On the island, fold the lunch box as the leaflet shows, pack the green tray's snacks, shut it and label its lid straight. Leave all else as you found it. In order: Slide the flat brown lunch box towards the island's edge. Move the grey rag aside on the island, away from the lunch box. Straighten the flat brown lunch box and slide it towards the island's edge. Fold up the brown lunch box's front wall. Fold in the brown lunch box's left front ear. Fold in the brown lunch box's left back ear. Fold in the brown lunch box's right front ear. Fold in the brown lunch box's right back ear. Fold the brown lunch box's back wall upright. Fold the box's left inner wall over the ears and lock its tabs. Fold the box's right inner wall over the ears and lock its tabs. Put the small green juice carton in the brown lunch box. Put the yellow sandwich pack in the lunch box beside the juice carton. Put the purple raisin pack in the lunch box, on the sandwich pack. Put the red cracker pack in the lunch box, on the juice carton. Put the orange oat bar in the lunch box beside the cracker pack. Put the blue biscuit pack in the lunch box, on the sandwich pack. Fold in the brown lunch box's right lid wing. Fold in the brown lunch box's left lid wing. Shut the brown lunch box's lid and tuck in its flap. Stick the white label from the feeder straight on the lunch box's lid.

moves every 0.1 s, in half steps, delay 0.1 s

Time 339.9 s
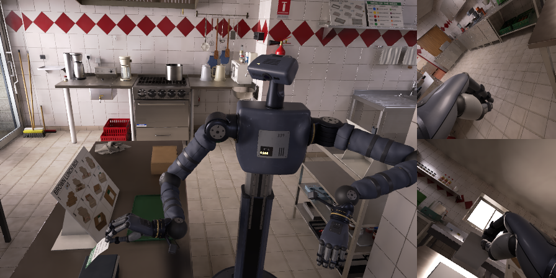C523 R427667437414544475458410488000t516546621i520556624m504555624r488552620l473554609e463670532 L596676426490598485554518582000t515457623i522448626m504449625r487449622l472447610e689612476

R513466501
hold
R501500502
Rt502517492i500485494
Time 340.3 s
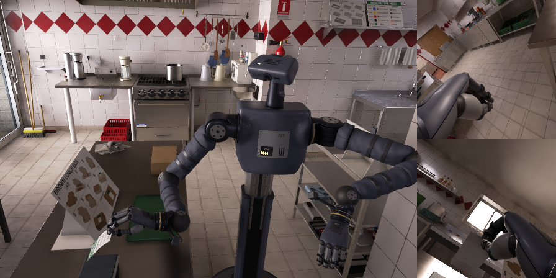C523 R429663438414544475458410488000t516546621i520556624m504555624r488552620l473554609e462669532 L596676426490598485554518582000t515457623i522448626m504449625r487449622l472447610e689612476

hold
B496500500
B489500501
B480500503
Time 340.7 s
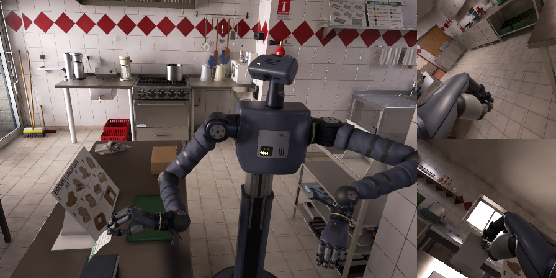C523 R429663439414544476458410488000t516545622i521555625m504555624r488552620l473554609e462669534 L596676427490598486554517583000t515457623i522448626m504449625r487449622l472447610e689612478

B472500505
B465500506
R501498504 B458500506
B451500507
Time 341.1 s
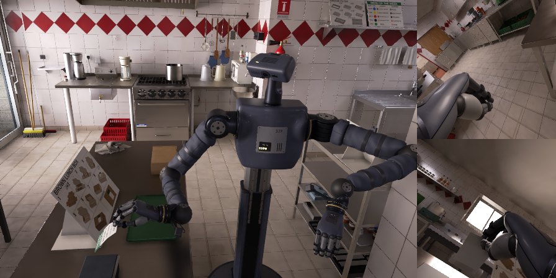C523 R431663452414544474458410487000t516545622i521555625m504555624r488552620l473554609e462669547 L598676443490598485553518583000t515457623i522448626m504449625r487449622l472447610e690612494

B445499508
B440499509
B436499508
B433500507
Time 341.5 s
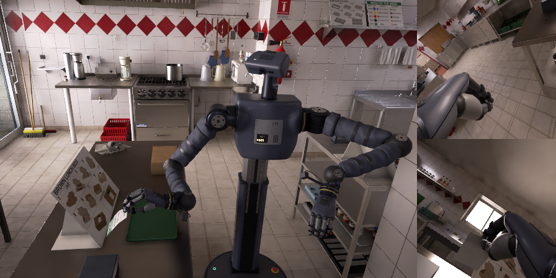C523 R434663474415544472458410486000t516545622i521555625m504555624r488552620l473554609e463669569 L601676469491598485550518585000t515457623i522448626m504449625r487449622l472447610e692612523

B430499508
B429499509
B428499509
B429500508
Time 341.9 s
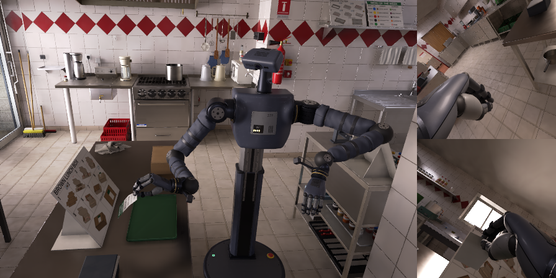C523 R436663501415544470459410485000t516545622i521555625m504555624r488552620l473554609e463669597 L604676500491598485548518586000t515457623i522448626m504449625r487449622l472447610e693612556

B430499509
B432499509
B436500508
B440500506
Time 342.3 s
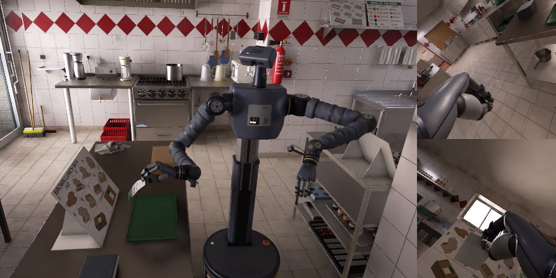C523 R438663527416544468459410484000t516545622i521555625m504555624r488552620l473554609e462669623 L605676531491598484546518587000t515457623i522448626m504449625r487449622l472447610e693612589

B445500508
B451500508
Ri499484493m500494498l500499500 B458500506
B465500505
